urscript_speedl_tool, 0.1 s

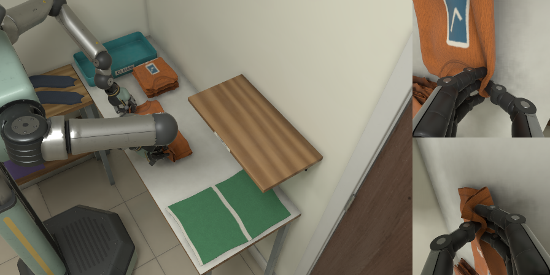R -162 1316 984, 57 74 35, -66 67 -34, 1, tips 0 -8 145, 23 -1 145, 0 10 148, -23 2 145. L -333 1335 1226, 29 94 19, -82 34 -46, 2, tips 0 12 145, 23 0 146, 0 -7 148, -23 0 144. Base. Camera 2130, 1 78 62, 100 -1 0

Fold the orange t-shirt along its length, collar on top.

speedl(in_tool([0.002, 0.049, -0.003, -0.10, 0.00, 0.00]), a=5) # right
rq_move(255) # right
set_thumb([0.000, 0.000, 0.000]) # right
set_index([0.000, 0.000, 0.000]) # right
set_middle([0.000, 0.000, 0.000]) # right
set_ring([0.000, 0.000, 0.000]) # right
speedl(in_tool([0.000, 0.000, 0.000, 0.00, 0.00, 0.00]), a=5) # left
rq_move(255) # left
set_thumb([0.000, 0.000, 0.000]) # left
set_index([0.000, 0.000, 0.000]) # left
set_middle([0.000, 0.000, 0.000]) # left
set_ring([0.000, 0.000, 0.000]) # left
set_base([0.000, 0.000, 0.00])
